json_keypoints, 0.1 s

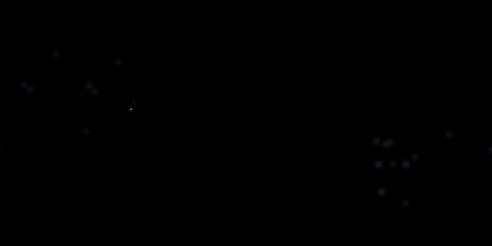R 417 -383 1206, 61 -77 -17, -78 -62 0, 0. L 533 30 1112, 61 -40 -68, 60 -34 73, 94. Base. Camera 164 -59 1746, 3 -41 -91, -100 -7 0
{"right": {"points": [343.0, -290.9, 1226.3, 424.5, -377.2, 1205.8, 408.8, -389.7, 1205.8]}, "left": {"points": [459.8, 77.1, 1194.3, 567.3, 10.4, 1153.7, 499.2, 48.6, 1070.6]}, "base": [0.0, 0.0, 0.000]}

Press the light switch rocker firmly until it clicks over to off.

{"right": {"points": [310.7, -270.8, 1215.9, 407.8, -344.6, 1195.2, 360.8, -381.9, 1195.3]}, "left": {"points": [459.9, 76.9, 1194.2, 567.4, 10.2, 1153.6, 499.3, 48.4, 1070.6]}, "base": [0.1, 0.0, 0.000]}
